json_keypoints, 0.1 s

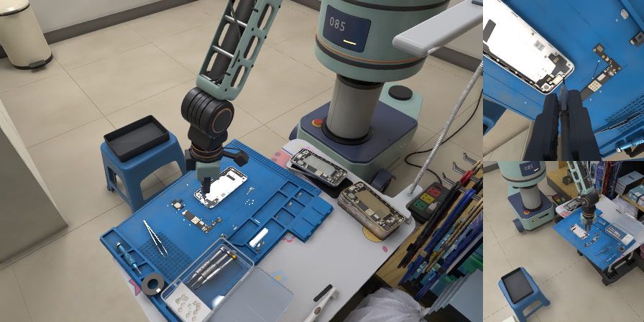R 703 80 479, 9 -5 -99, 49 87 0, 10. Camera 945 521 1083, -44 -55 -71, -77 63 -1
{"arm": {"points": [692.0, 86.5, 598.0, 695.8, 67.2, 478.7, 710.2, 93.2, 478.7]}}

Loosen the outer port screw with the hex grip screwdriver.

{"arm": {"points": [690.1, 80.4, 595.6, 700.7, 69.6, 476.2, 702.7, 89.5, 476.2]}}
